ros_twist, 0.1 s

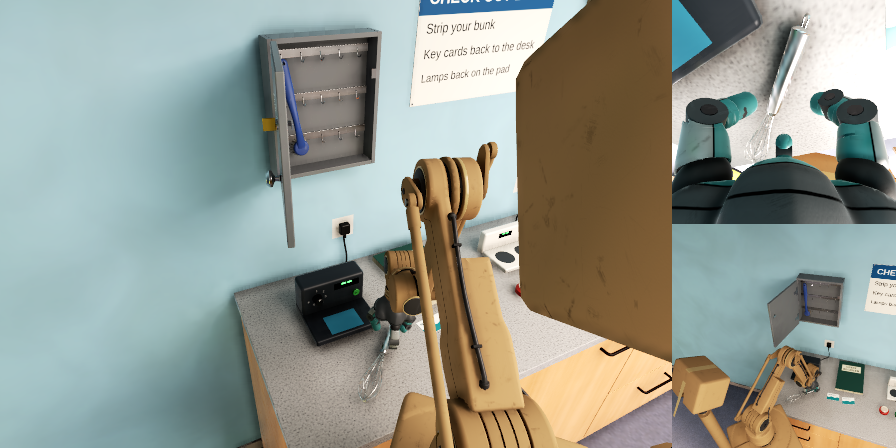R 253 -442 71, 2 6 -100, -98 19 -1, 62, tips 0 -42 119, 36 21 119, -36 21 120. Camera 113 347 919, 30 -79 -54, -93 -36 0

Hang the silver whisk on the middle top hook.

twist: {linear: {x: 0.002, y: 0.003, z: -0.081}, angular: {x: -0.03, y: 0.05, z: 0.46}}
gripper: {position: 0.057}
thumb: {thumb_x: 0.000, thumb_y: -0.030, thumb_z: 0.010}
index: {index_x: 0.040, index_y: 0.020, index_z: 0.020}
middle: {middle_x: -0.040, middle_y: 0.020, middle_z: 0.020}
